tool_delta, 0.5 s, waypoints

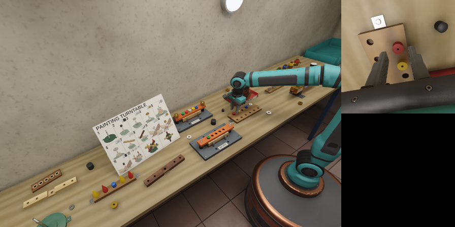R 347 782 931, 0 100 0, -51 0 86, 35. Base. Camera 840, -7 64 77, 99 11 0

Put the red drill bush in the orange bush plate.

R500501527500500500500
